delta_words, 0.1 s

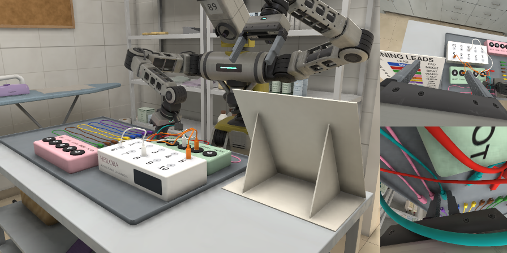R -129 364 1202, -37 86 36, -70 0 -71, 17. L 156 48 862, -48 79 -39, -64 0 77, 110. Base. Camera 388, 0 26 97, 100 2 0

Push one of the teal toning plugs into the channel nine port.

R down 3 tipaway 0 L right 0 B500500500
